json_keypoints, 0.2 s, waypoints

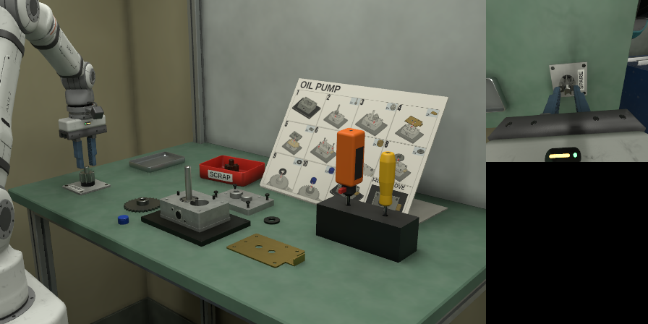R 457 391 68, 0 0 -100, -100 -9 0, 25. Camera -182 -963 491, 63 72 -29, 75 -66 -2
{"arm": {"points": [457.2, 391.4, 188.0, 479.3, 393.1, 67.9, 434.3, 389.0, 68.1]}}

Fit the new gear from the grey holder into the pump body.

{"arm": {"points": [456.2, 391.9, 174.8, 478.6, 393.6, 54.7, 433.6, 389.8, 54.8]}}
